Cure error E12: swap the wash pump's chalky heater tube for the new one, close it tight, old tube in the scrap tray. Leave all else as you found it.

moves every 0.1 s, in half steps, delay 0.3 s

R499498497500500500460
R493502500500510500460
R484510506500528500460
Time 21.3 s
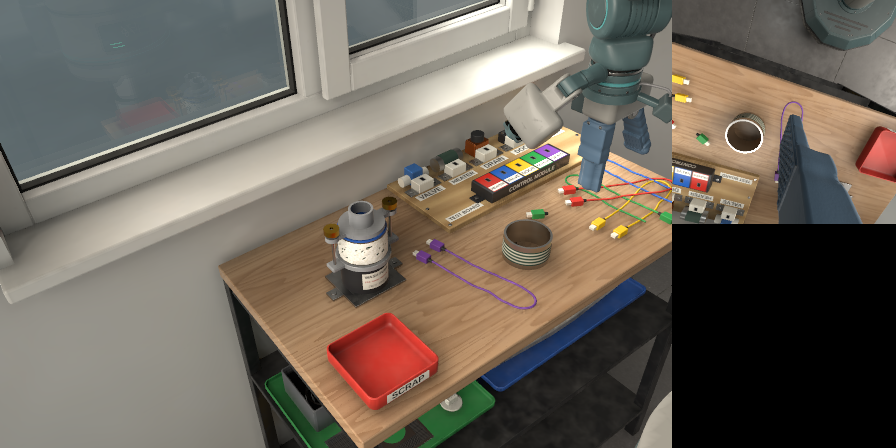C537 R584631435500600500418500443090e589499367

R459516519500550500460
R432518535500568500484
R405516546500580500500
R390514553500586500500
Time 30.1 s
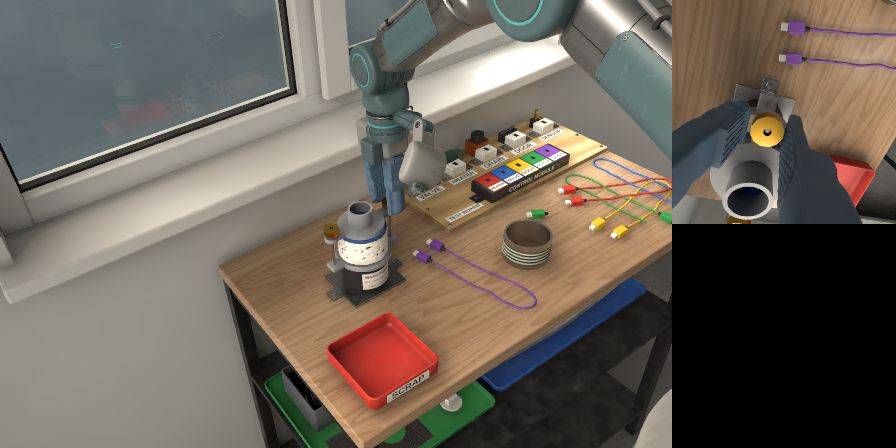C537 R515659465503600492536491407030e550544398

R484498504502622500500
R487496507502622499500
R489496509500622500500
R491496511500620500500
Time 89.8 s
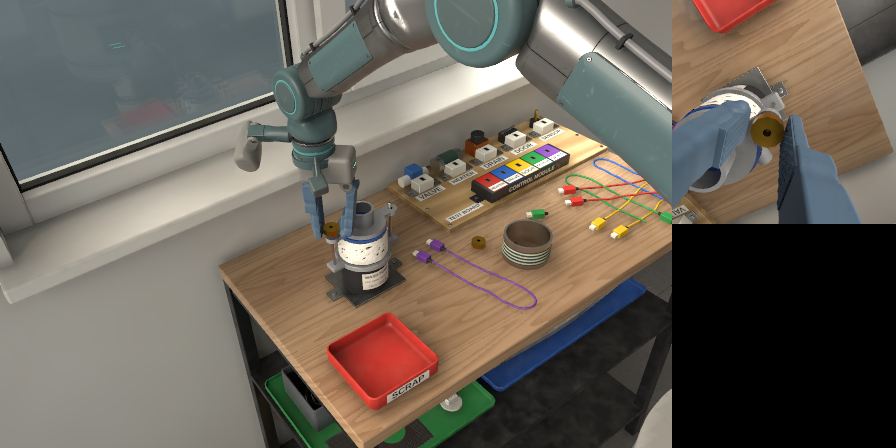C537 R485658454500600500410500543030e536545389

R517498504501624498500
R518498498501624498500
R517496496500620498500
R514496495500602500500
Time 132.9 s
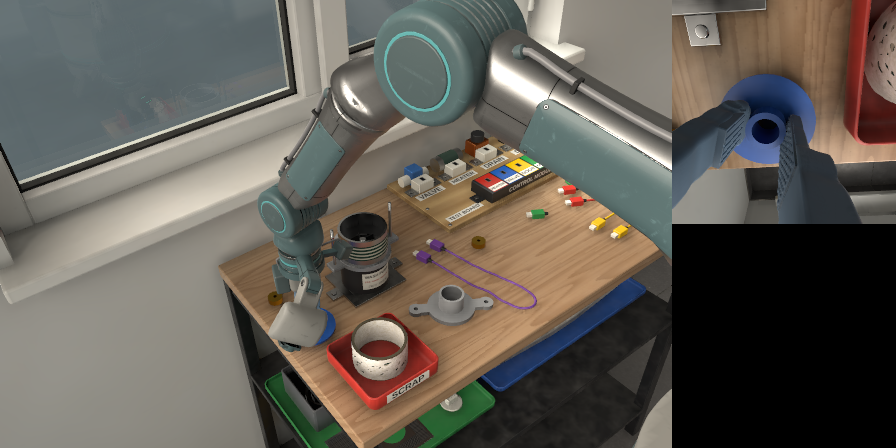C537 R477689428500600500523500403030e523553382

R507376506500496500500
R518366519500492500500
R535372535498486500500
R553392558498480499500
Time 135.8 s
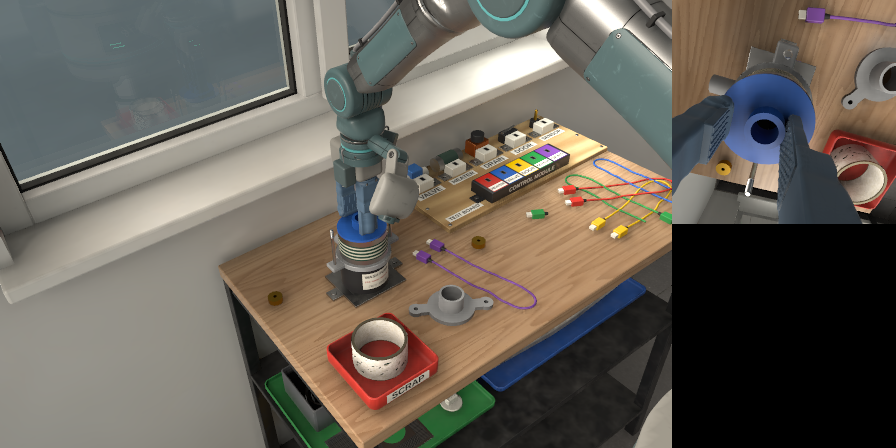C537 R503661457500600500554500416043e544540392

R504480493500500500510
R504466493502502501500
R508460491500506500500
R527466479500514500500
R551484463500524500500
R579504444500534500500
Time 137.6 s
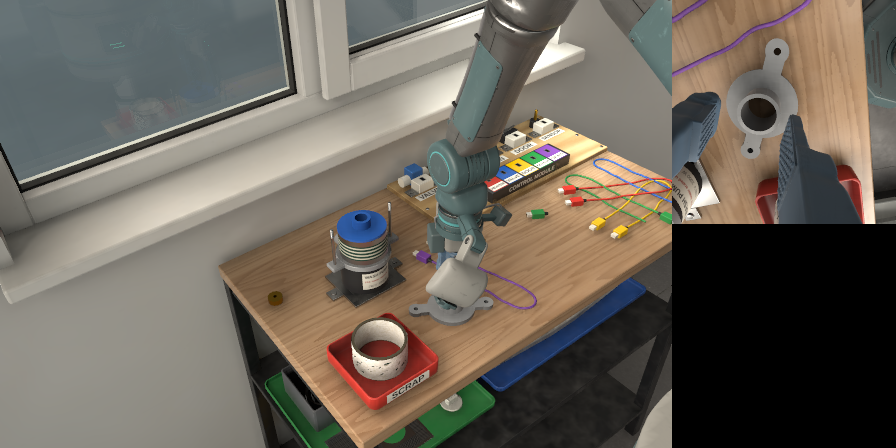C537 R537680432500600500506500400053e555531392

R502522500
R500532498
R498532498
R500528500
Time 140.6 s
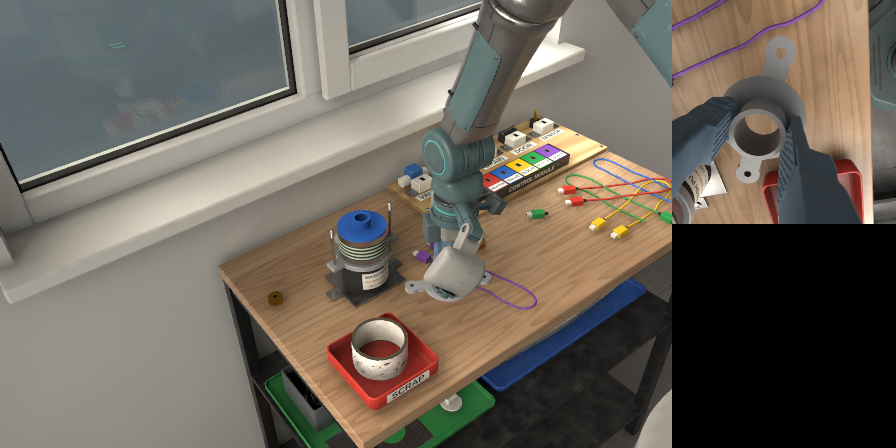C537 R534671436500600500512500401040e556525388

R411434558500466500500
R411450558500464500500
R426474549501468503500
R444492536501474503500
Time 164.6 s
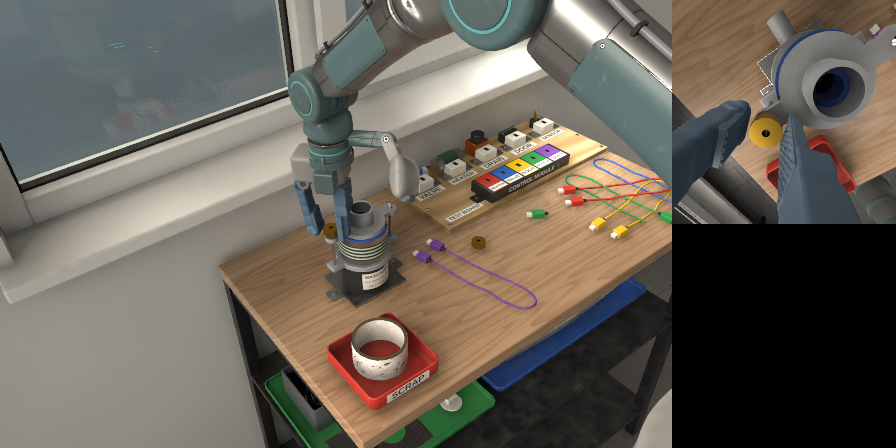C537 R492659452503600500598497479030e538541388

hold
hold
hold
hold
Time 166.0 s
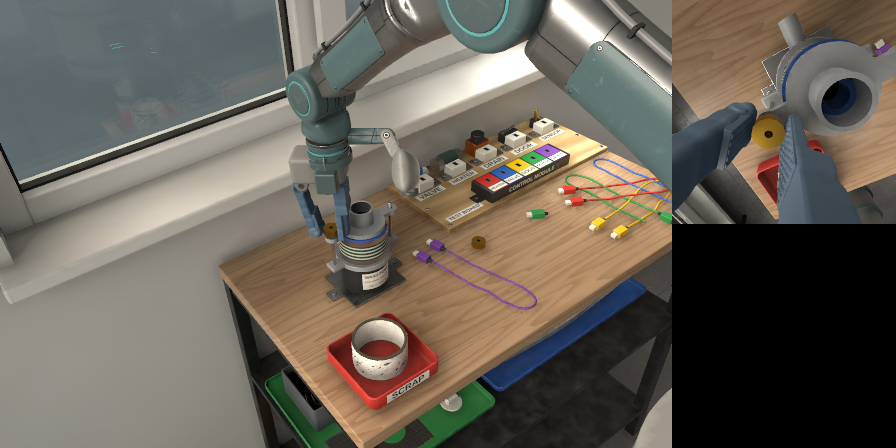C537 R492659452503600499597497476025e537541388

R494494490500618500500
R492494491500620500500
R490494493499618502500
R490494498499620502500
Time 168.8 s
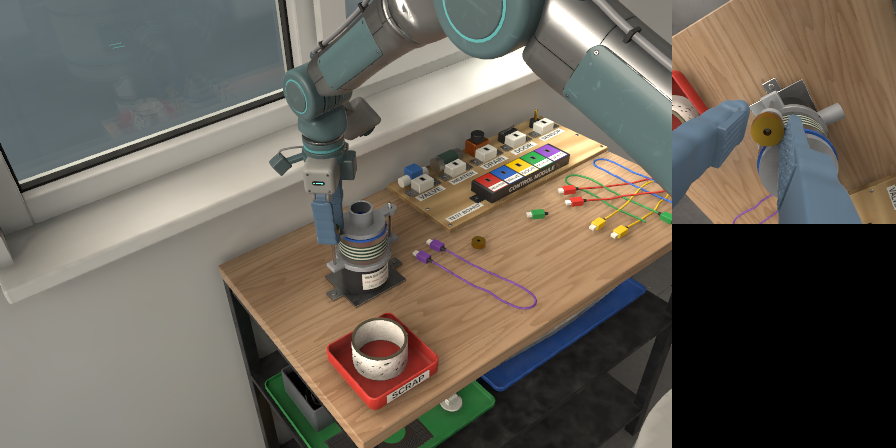C537 R489659456501600503519497598031e537543389

R492496501500414500500
R488496496500392500500
R487496492500380500500
R490498488499378502500
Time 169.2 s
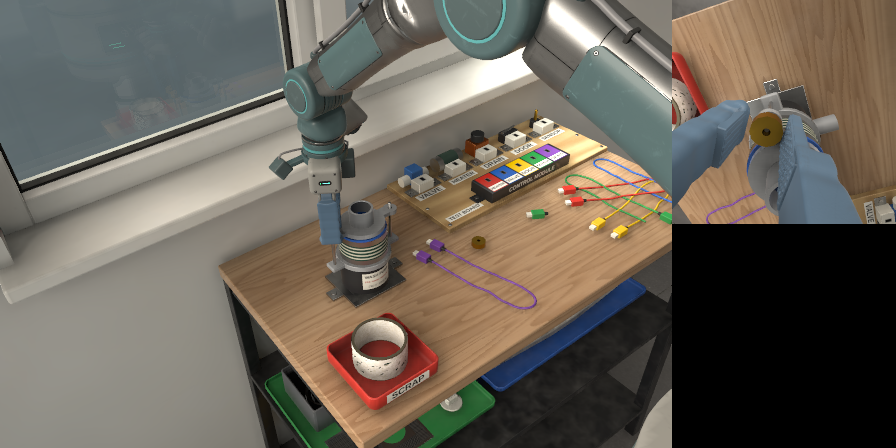C537 R488659456500600503484497599031e537543389

R493496486498378499500
R493496484497378497500
R497496483498378497500
R500498483499378498500
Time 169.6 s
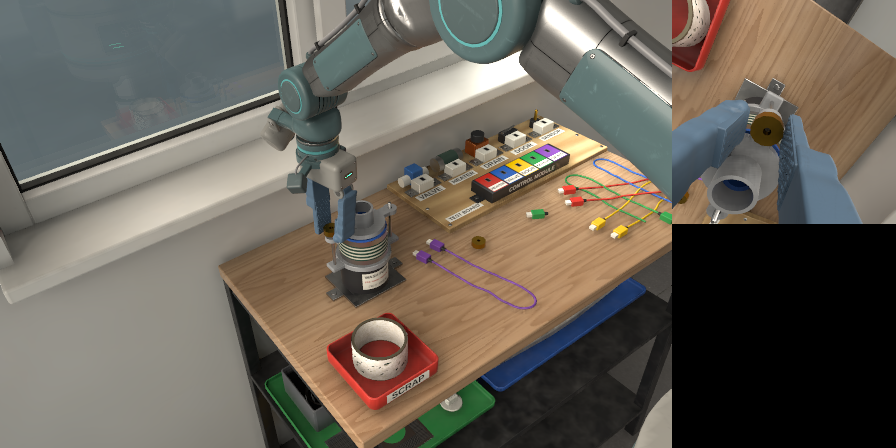C537 R486659455498600501415498552031e536544389

R506496483500378500500
R508496483500378502500
R511498485499380502500
R513498489499380502500
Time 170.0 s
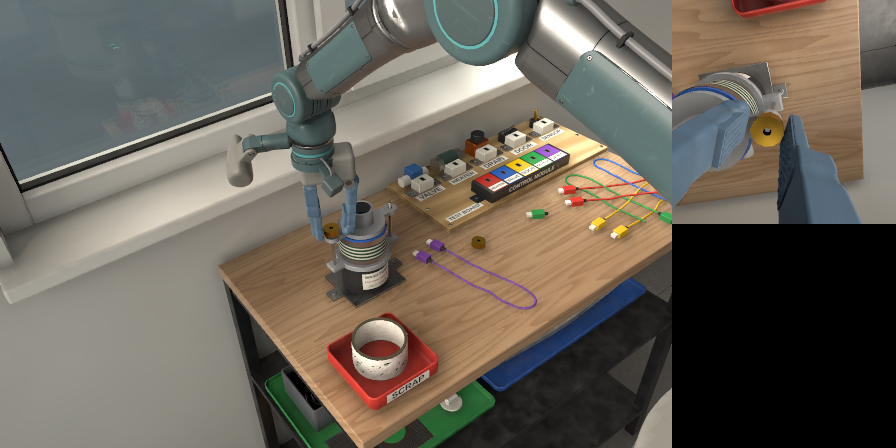C537 R485658451500600501405501469031e535543387

R515496492497378500500
R517496493496378501500
R518498497494378500500
R518498499492378499500
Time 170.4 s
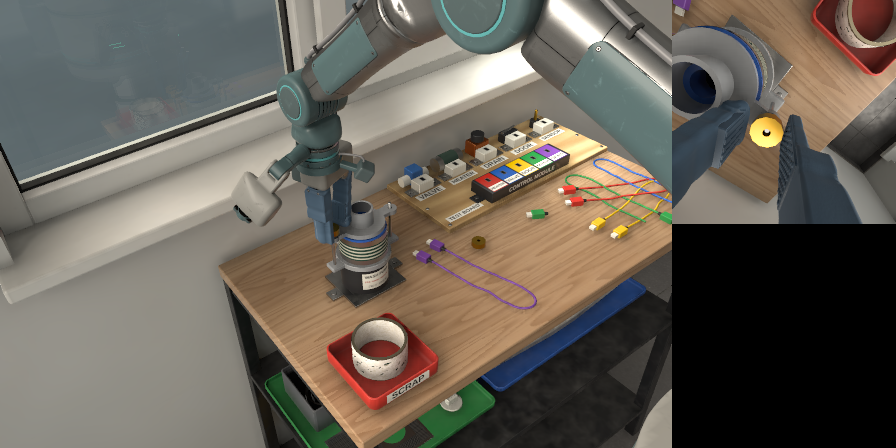C537 R487658449499600500462500407031e536540386

R516498502494378498500
R515498506497380497500
R514496509498380499500
R511496511500378500500
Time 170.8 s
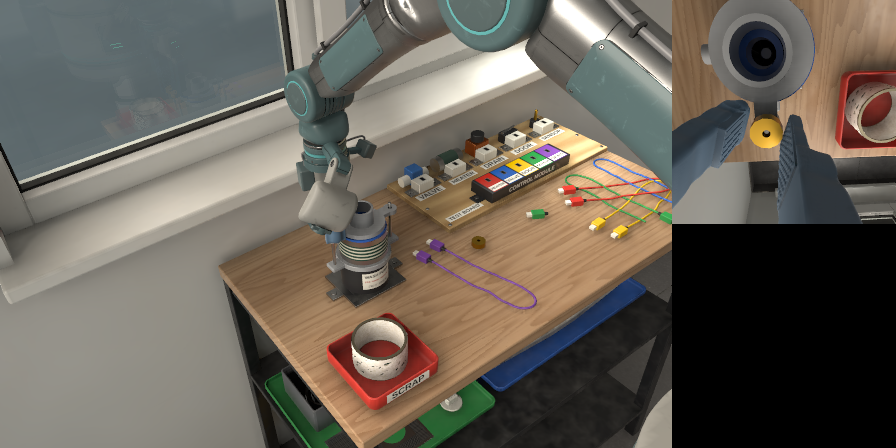C537 R490659449502600496546495411031e537541388

R509498513500378500500
R505498513502382499500
R501498512502400499500
R500496508502424500500
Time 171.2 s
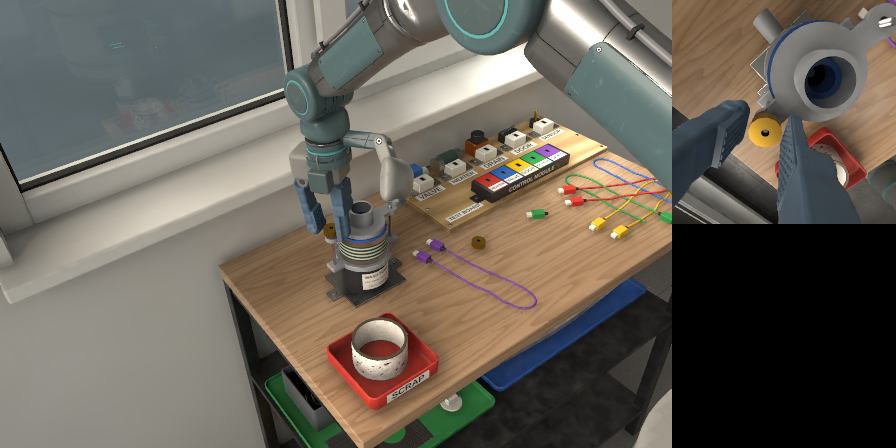C537 R493658452505600498597495477031e537542388

R498496504500458500500
R496498499500484500469
hold
hold
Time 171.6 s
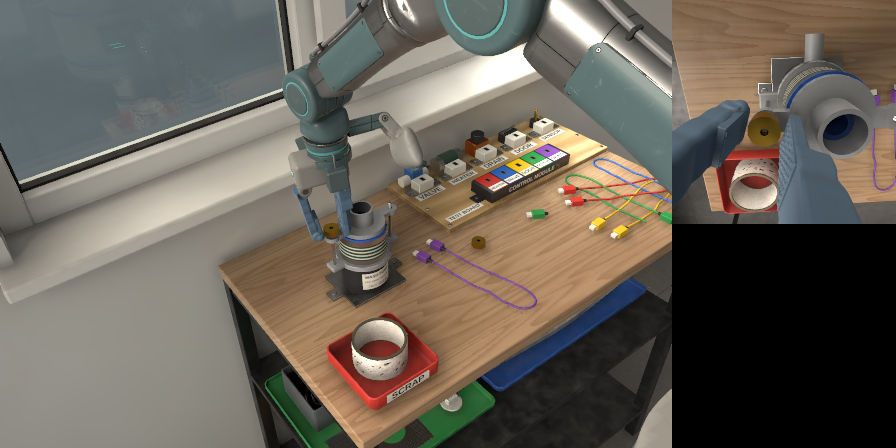C537 R492658454506600502594494532031e537542388

hold
hold
hold
R506496495500528500500
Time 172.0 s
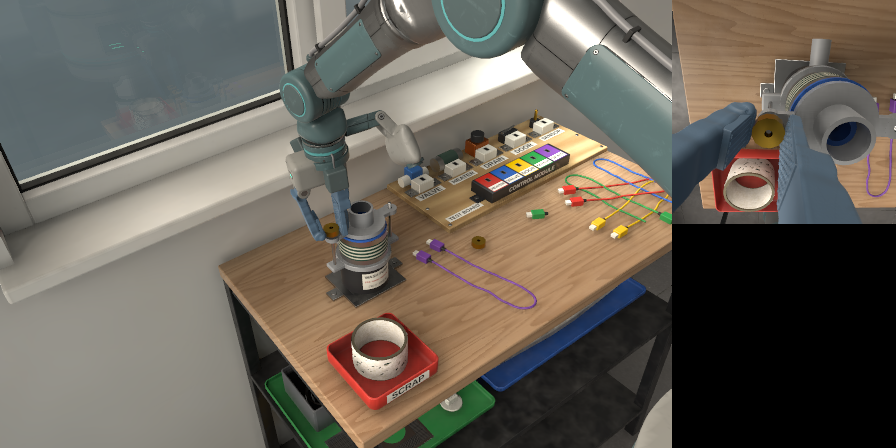C537 R492658454506600502594494534025e537542388

R505496491500558500500
R505496489500588500500
R502496486500608500500
R499496484500620500500
R496496486500622500500
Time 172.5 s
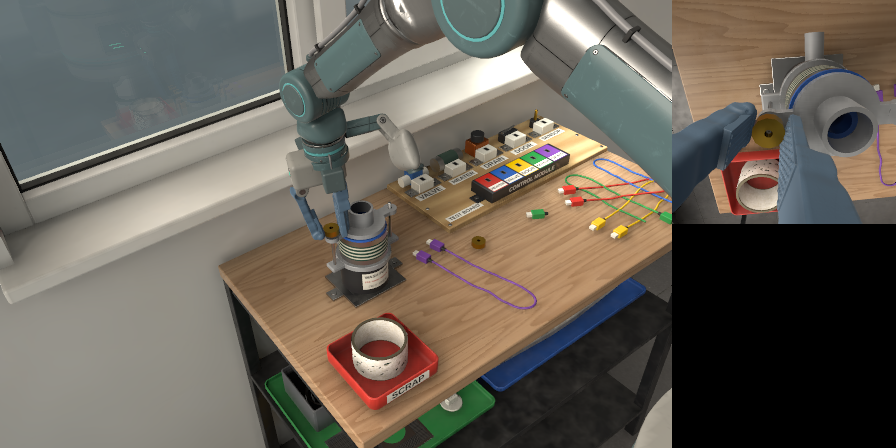C537 R492658453506600501599494508025e537542388

R494496488500622500500
R491496489500622500500
R490496493500622500500
R489496495499622502500
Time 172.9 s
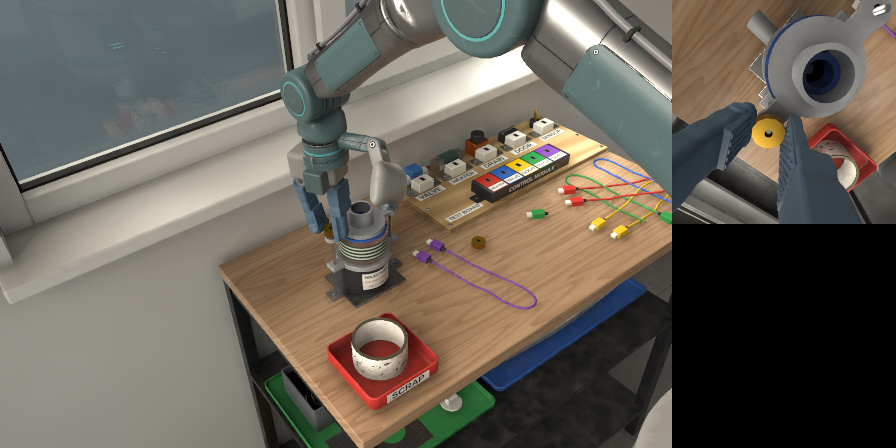C537 R491658450505600496572494431025e537542388

R488496499500622502500
R488496502500622502500
R489496506500622500500
R491496509500622500500
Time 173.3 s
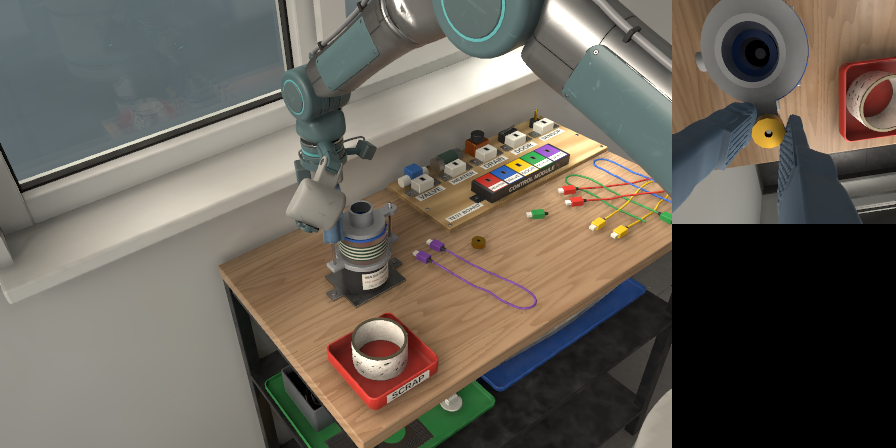C537 R488659449500600494494494400025e537542388

R493496510501620502500
R495496512502620501500
R500496513502622501500
R502496515502622501500
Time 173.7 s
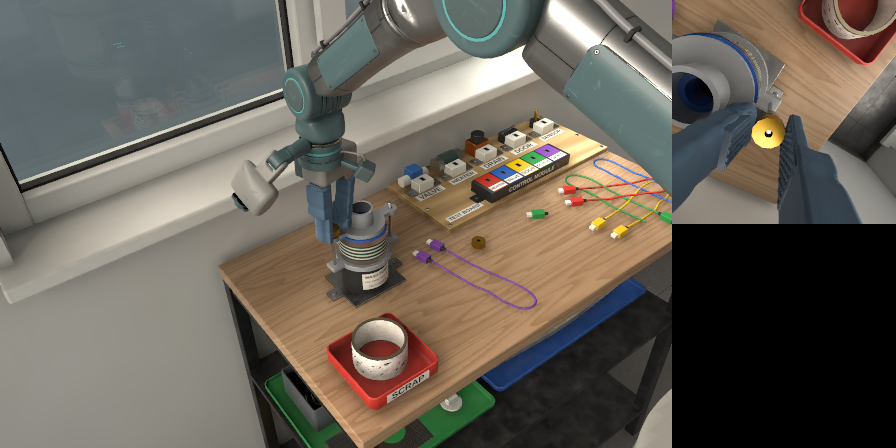C537 R486659450496600496420494440025e537542388

R505496514502622500500
R508496513502622498500
R511496513501622497500
R514496510502620499500
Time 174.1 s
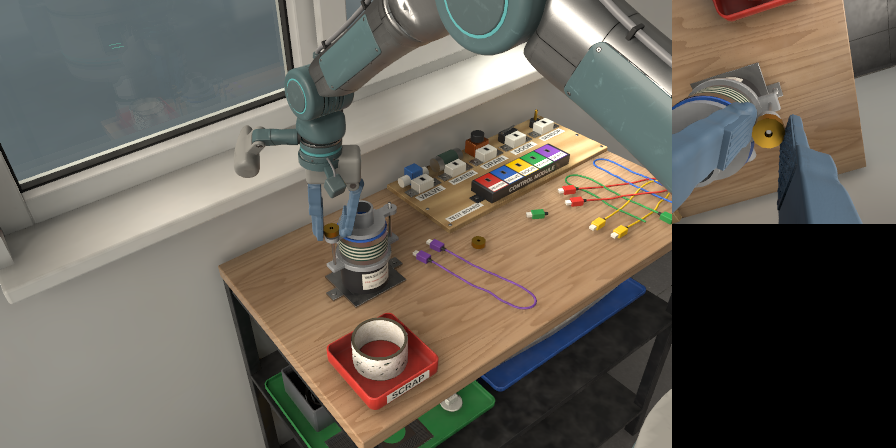C537 R485659453494600501403493522025e537541388

R516496507500620500500
R517496503500618500500
R516496502501600498500
R514496500500576498510
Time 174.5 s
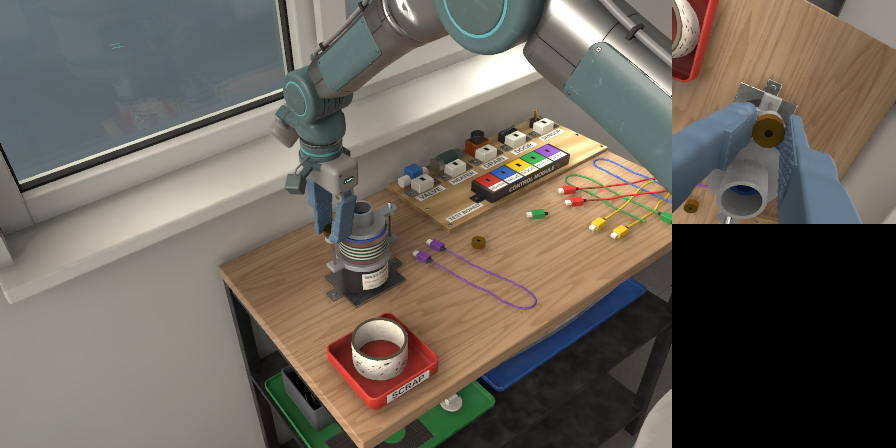C537 R487659455497600506453494588025e537541388

R510496500500542498505
hold
hold
R501498498500494500500
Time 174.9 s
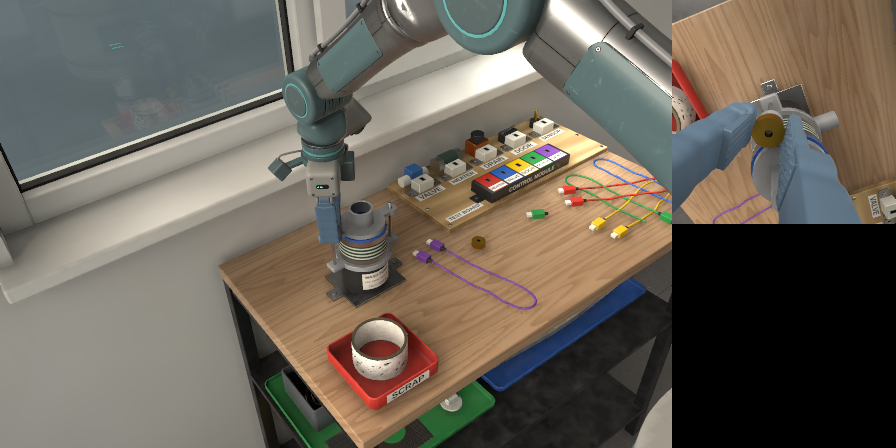C537 R489659456500600506516494598025e537541388

R498498499500474500500
R494498501500446500500
R490498500500414500500
R488498497500392500500
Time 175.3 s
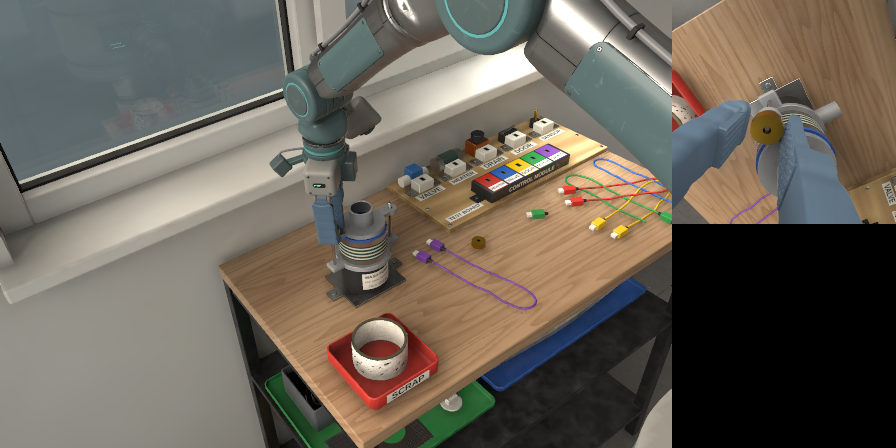C537 R489659456501600506516494599030e537541388

R487496490500380500500
R487496487500378500500
R492498486497378498500
R495498485494378492500
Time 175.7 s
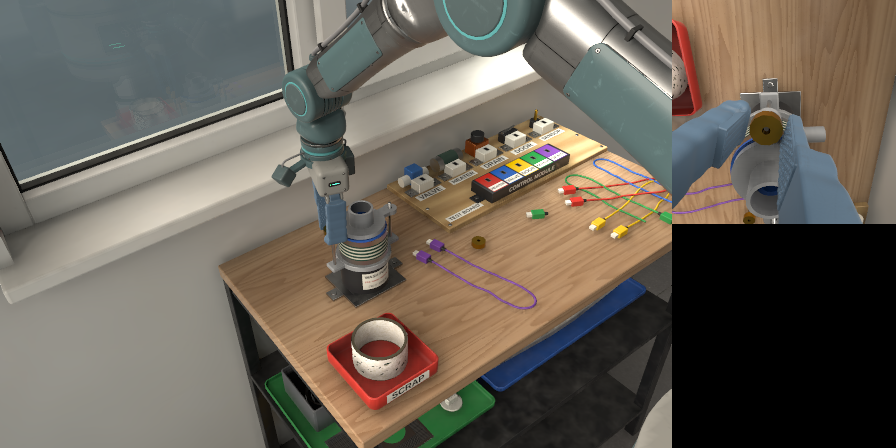C537 R487659456498600506454494589030e537542388

R499498484496378493500
R499496481499378496500
R506496483500378498500
R508496483500378500500
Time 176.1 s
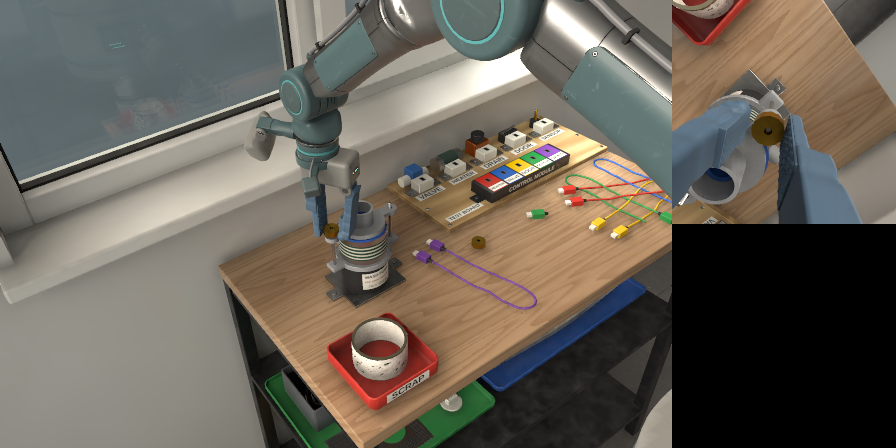C537 R485659454499600501402499522030e535544388

R511498487500380500500
R513496489499380502500
R514496491496378502500
R517496493491378501500
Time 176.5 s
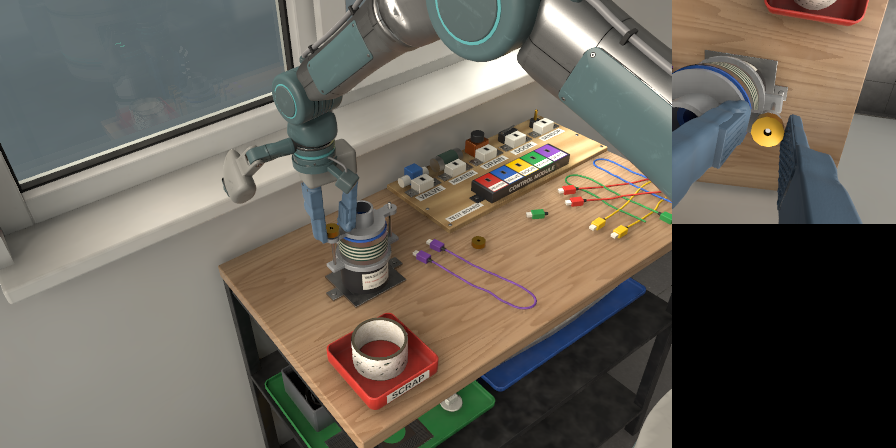C537 R486658450500600501420500440030e536541387

R517498495487378501500
R518498499485380499500
R516498502490380498500
R515498505496378499500
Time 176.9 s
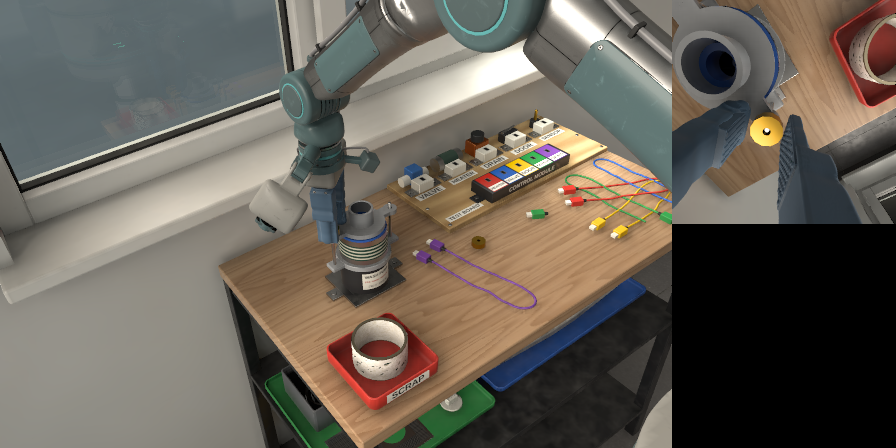C537 R489658449500600497494497400030e537541388

R514498508500378500500
R512496511500378500500
R508496515501378499500
R504498516502382499500
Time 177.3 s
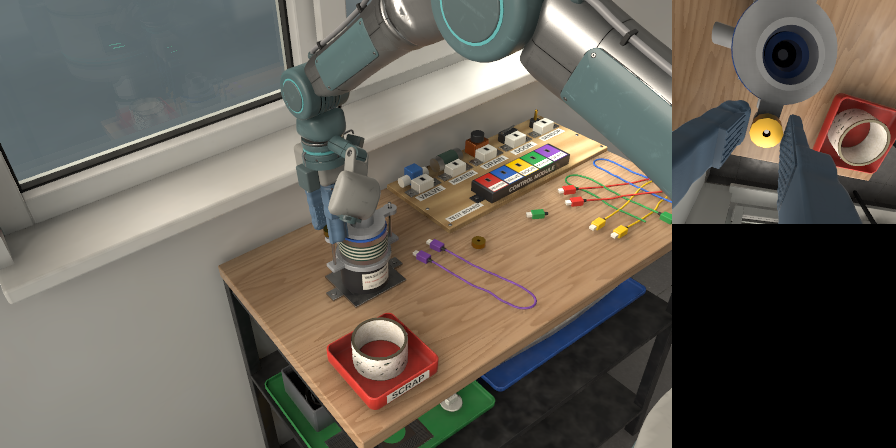C537 R491658450506600494572491431030e536543389

R502498512502400499500
R501496508500424500500
R498496504500458500500
R498498500500486500470
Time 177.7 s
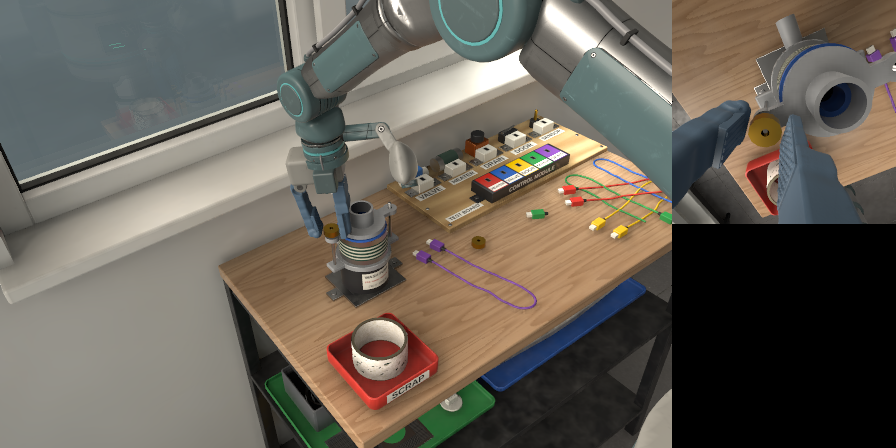C537 R493658453509600501599491507030e536543388

hold
hold
hold
hold
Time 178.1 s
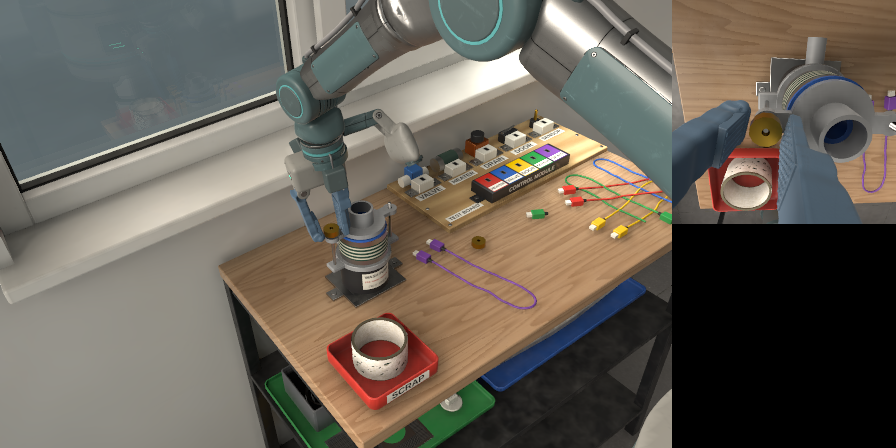C537 R492658454509600503594491533030e536543388

hold
R504496499500500500500
hold
hold
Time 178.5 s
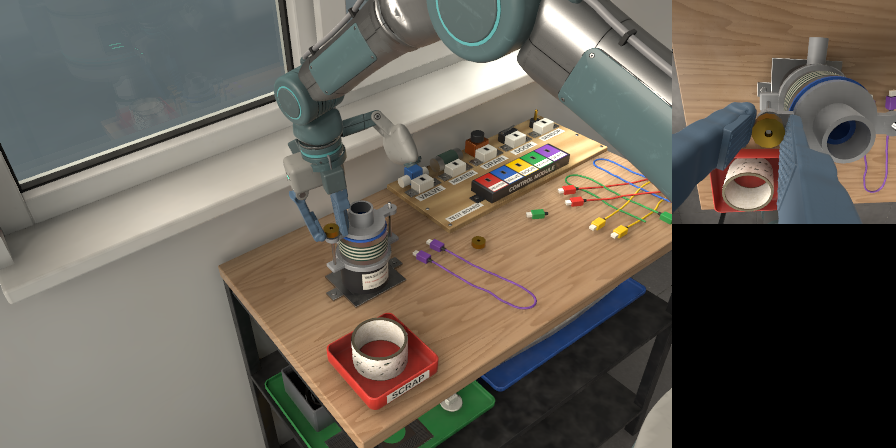C537 R492659454509600503594491533025e536543388

R505496495500526500500
R505496491500556500500
R504496489500588500500
R503496486500610500500
R499496486500620500500
R496496487499622498500
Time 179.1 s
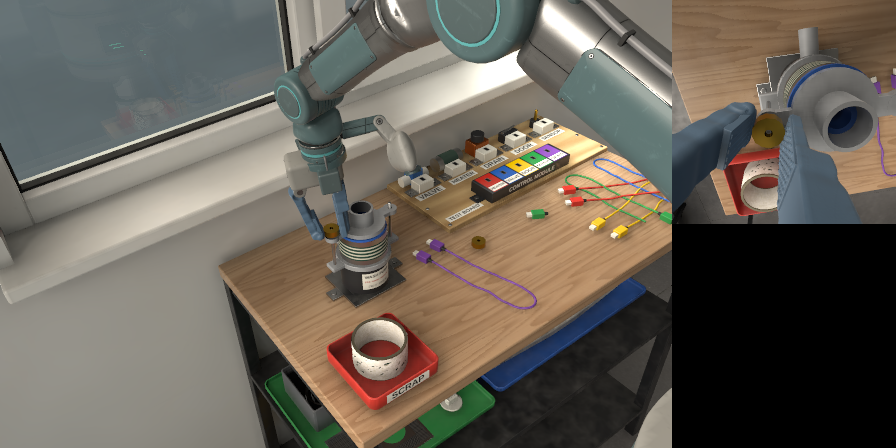C537 R492659453509600500600491499025e536543388

R493496488499622498500
R491496489500622500500
R490496493500622500500
R489496495500622500500
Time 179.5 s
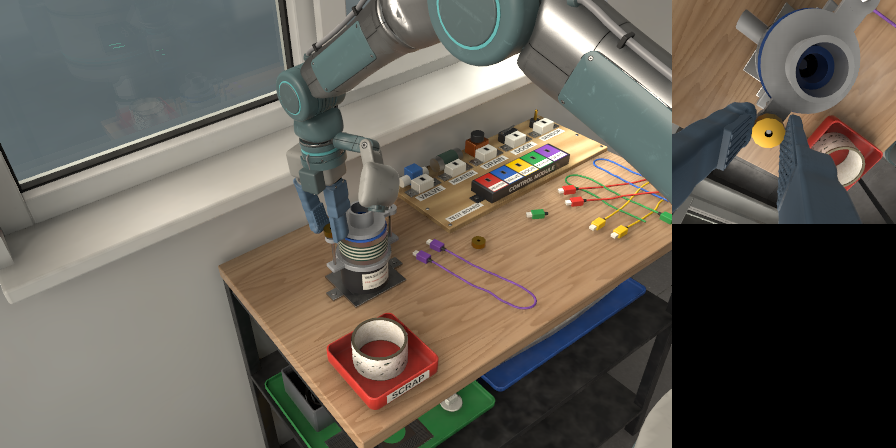C537 R491659450506600493564491424025e536544389

R488496500500622500500
R488496502500622502500
R489496507500622502500
R491496509501622502500
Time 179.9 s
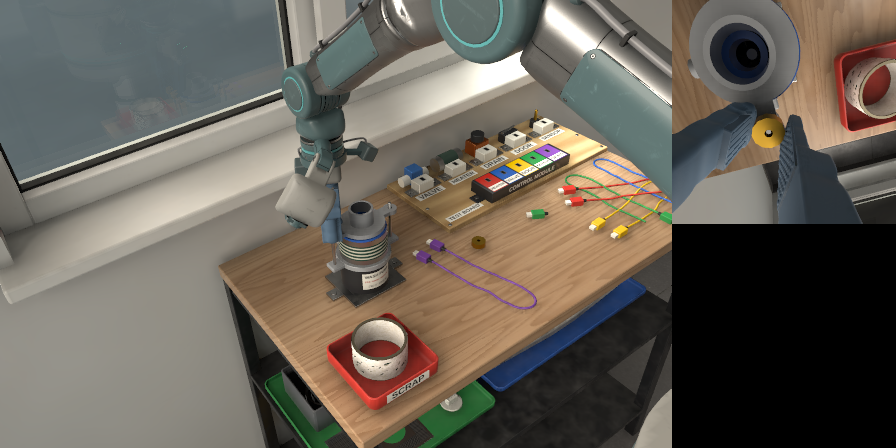C537 R488659449499600491483491402025e537544389

R493496511500622500500
R495496512500622500500
R500496513500622500500
R502496515502620500500
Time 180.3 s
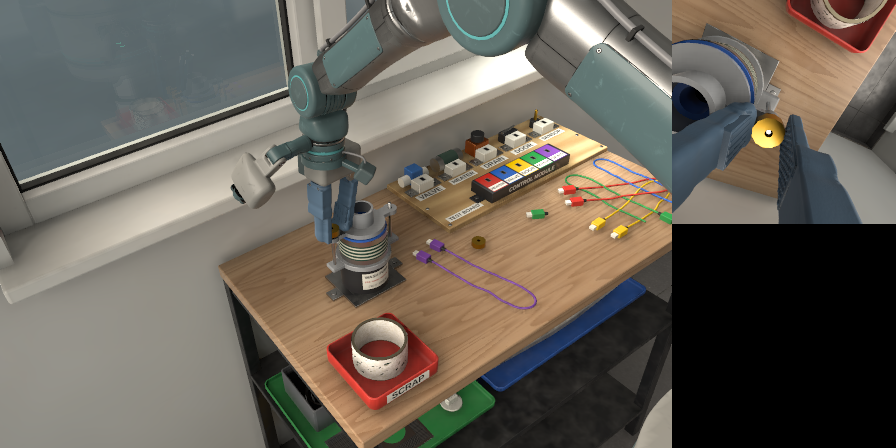C537 R486659451492600495414491449025e538542389

R505496514502620500500
R508496513502622498500
R512496513501622497500
R514496510502622499500
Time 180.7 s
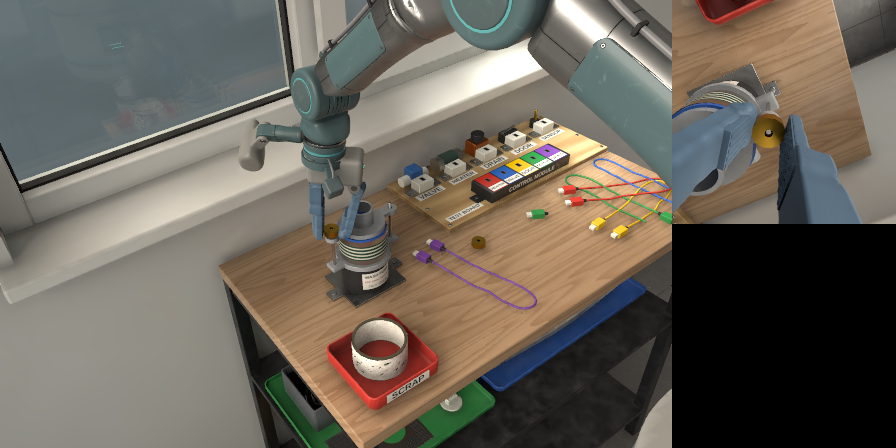C537 R485659453491600503406490532025e538540388

R516496506501622499500
R519496504500618500500
R516496501500600500500
R514496499500576498510
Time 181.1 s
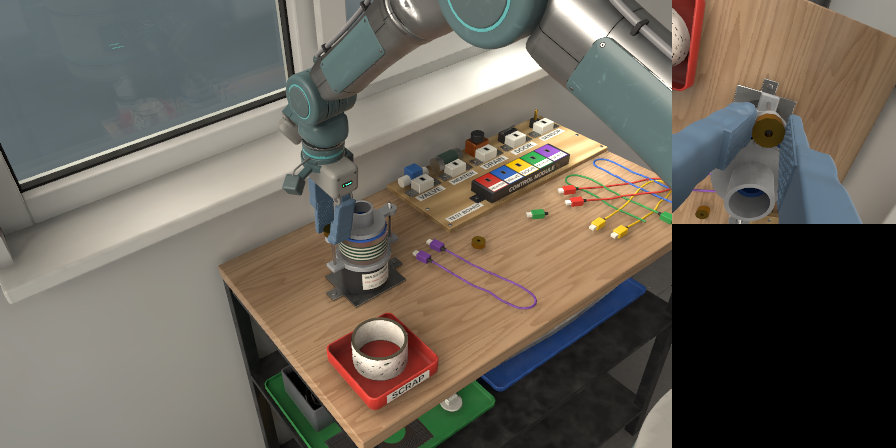C537 R487659456496600509463490593025e537540387

R510496499500542498507
hold
hold
hold
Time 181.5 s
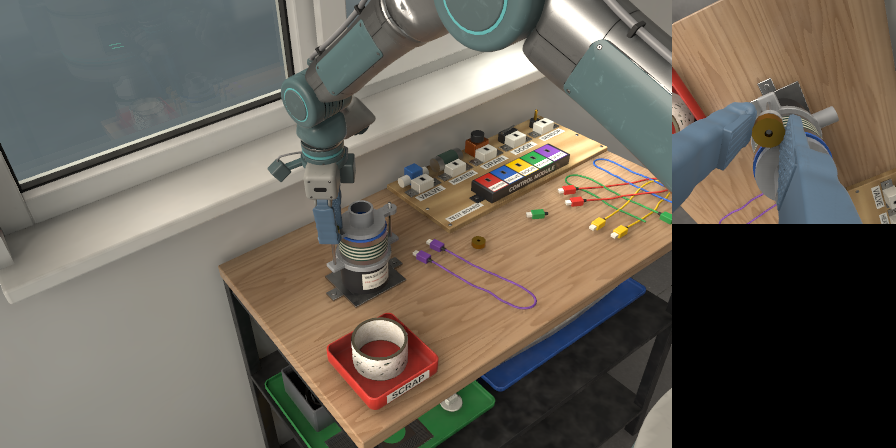C537 R489659456501600509518490598028e537540387

hold
hold
hold
R499498496
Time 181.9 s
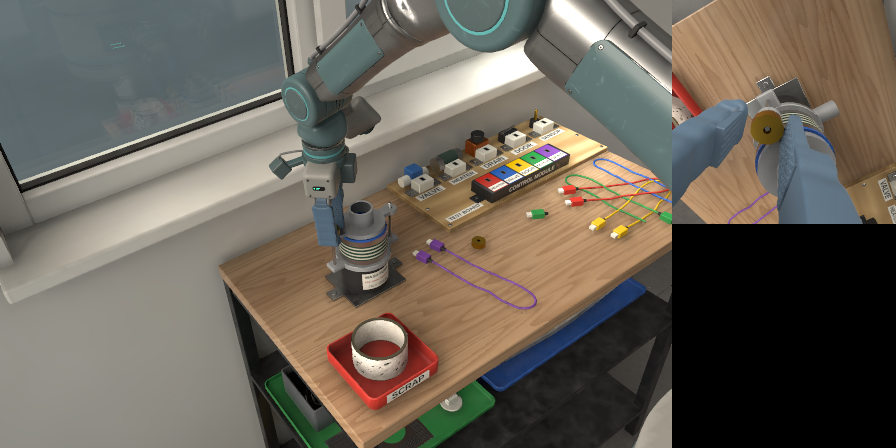C537 R490659456502600509518490598032e537540387

hold
hold
hold
R502488500
R502478501
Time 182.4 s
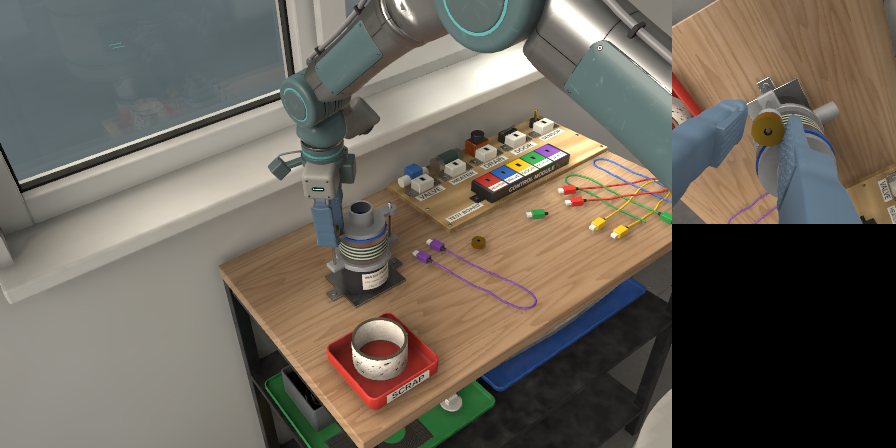C537 R489659456502600509518490598032e536541387

R502460501
R504452501500496500503
R513456503500472500500
R530470505498442500500
R555486515496412501500
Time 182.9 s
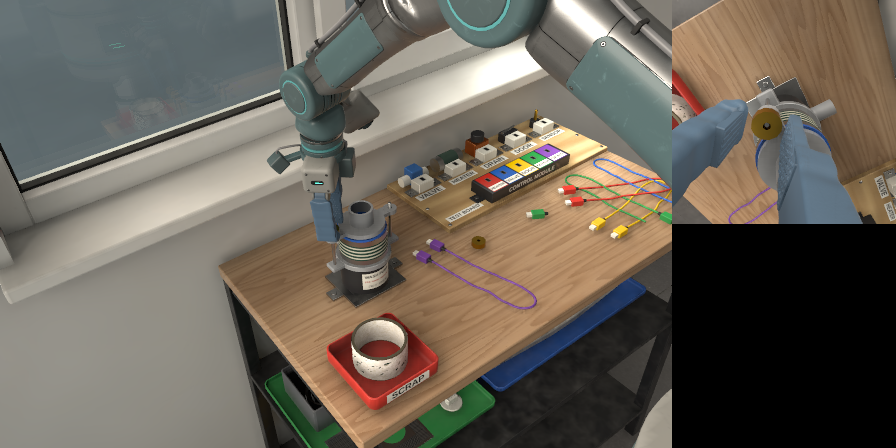C537 R489654456502600509518490598032e538537386

R579494522496396500500
R597502527496388499500
R605508527498386499500
R609518527497382498500
